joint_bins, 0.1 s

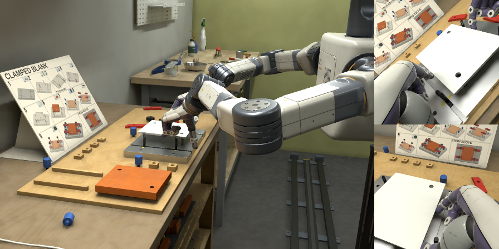R joints 57 71 -69 122 49 -43 86, 534 -209 74, 13 56 -82, 98 -20 2, 37, tips 15 11 125, 15 82 125, 6 43 74, -10 40 66, -21 40 59. L joints 78 30 -85 107 54 -57 53, 540 -29 70, -2 -17 -98, -84 54 -8, 71, tips 15 11 123, 15 -106 123, 7 -44 74, -10 -40 66, -22 -39 59. Torso joints 666. Base. Camera 493 1222 494, 2 -96 -29, -100 -3 3

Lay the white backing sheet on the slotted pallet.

127 128 128 127 126 130 128 94 128 128 128 128 128 128 128 128 128 128 128 128 128 128 128 127 128 128 128 127 129 128 192 128 128 128 128 128 128 128 128 128 128 128 128 128 128 128 128 128 128 128
